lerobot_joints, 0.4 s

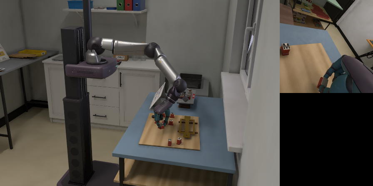R joints -14 94 -67 65 45 72 104, 530 -250 53, 0 0 -100, -77 -64 0, 6, tips 15 32 124, 15 62 125, 7 44 68, -10 40 60, -21 40 54. Torso joints 845. Base. Camera 750 -1660 750, -22 91 -34, 97 24 1
{"j1.pos": -14.0, "j2.pos": 94.2, "j3.pos": -67.2, "j4.pos": 64.8, "j5.pos": 44.6, "j6.pos": 72.0, "j7.pos": 103.8, "grip.pos": 6, "thumb_x.pos": 15.2, "thumb_y.pos": 31.9, "thumb_z.pos": 123.8, "index_x.pos": 15.4, "index_y.pos": 61.8, "index_z.pos": 124.7, "middle_x.pos": 6.6, "middle_y.pos": 44.1, "middle_z.pos": 67.9, "ring_x.pos": -9.7, "ring_y.pos": 39.9, "ring_z.pos": 59.9, "little_x.pos": -20.9, "little_y.pos": 39.6, "little_z.pos": 54.4, "t1.pos": 844.8, "forward.pos": 0.0, "left.pos": 0.0, "turn_left.pos": 0.0}

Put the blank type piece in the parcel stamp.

{"j1.pos": -33.6, "j2.pos": 83.9, "j3.pos": -67.6, "j4.pos": 84.0, "j5.pos": 41.1, "j6.pos": 58.6, "j7.pos": 84.6, "grip.pos": 0, "thumb_x.pos": 16.2, "thumb_y.pos": 44.6, "thumb_z.pos": 120.0, "index_x.pos": 17.3, "index_y.pos": 49.8, "index_z.pos": 120.9, "middle_x.pos": 6.6, "middle_y.pos": 44.1, "middle_z.pos": 64.4, "ring_x.pos": -9.6, "ring_y.pos": 40.8, "ring_z.pos": 57.4, "little_x.pos": -20.9, "little_y.pos": 40.2, "little_z.pos": 52.6, "t1.pos": 844.3, "forward.pos": 0.0, "left.pos": 0.1, "turn_left.pos": 0.0}
